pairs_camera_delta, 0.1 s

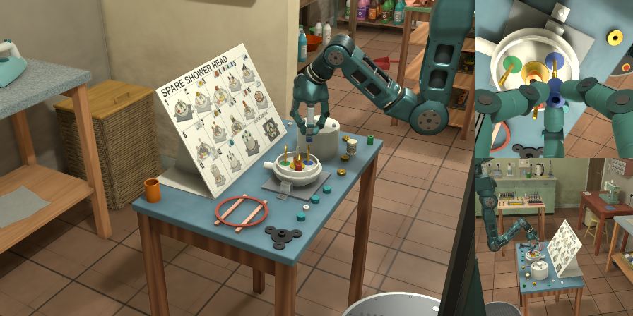R 192 -73 1404, 2 88 48, 81 27 -52, 12, tips 0 -13 152, 13 8 152, -12 7 152. Base. Camera 766, -2 -88 -48

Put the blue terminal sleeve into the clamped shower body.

position x=+0 y=+1 z=+1 rotation rx=+0.1 ry=+0.0 rz=-0.1 grip=-12 thumb thumb_x=+0 thumb_y=+10 thumb_z=-5 index index_x=-13 index_y=-9 index_z=-8 middle middle_x=+13 middle_y=-5 middle_z=-7 | base forward=+0 left=+0 turn_left=+0.0
